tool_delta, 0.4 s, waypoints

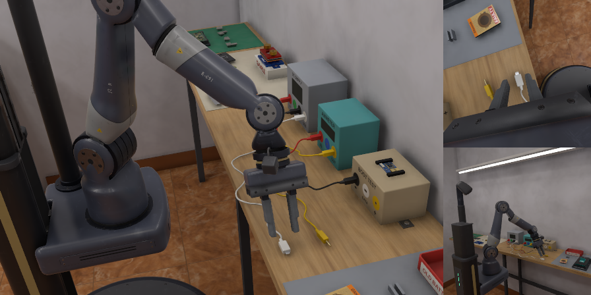R 67 623 733, 9 90 -42, -98 1 -21, 34. Base. Camera 674, -4 51 86, 100 8 0

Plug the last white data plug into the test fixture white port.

R484501531500500498500 B500500500
